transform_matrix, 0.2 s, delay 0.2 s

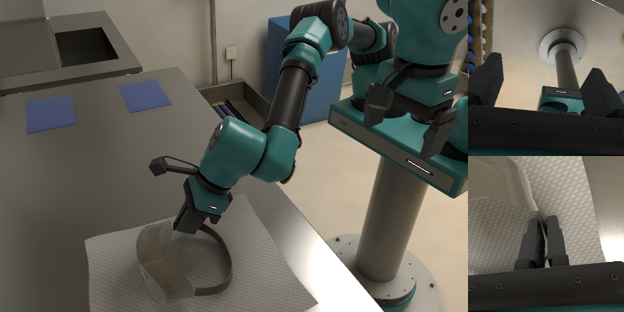R 851 83 914, 47 -16 -87, -33 -94 0, 8. L 582 299 1137, 0 0 -100, 0 -100 0, 94. Camera 1077 594 1461, -45 -68 -58, -84 55 0
right matrix: 0.818 -0.331 0.470 0.851 -0.287 -0.944 -0.164 0.083 0.498 -0.001 -0.867 0.914; gripper: 0.008
left matrix: 1.000 0.000 0.002 0.582 0.000 -1.000 -0.001 0.299 0.002 0.001 -1.000 1.137; gripper: 0.094

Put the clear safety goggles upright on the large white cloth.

right matrix: 0.821 -0.331 0.466 0.851 -0.284 -0.944 -0.171 0.083 0.496 0.008 -0.868 0.914; gripper: 0.035
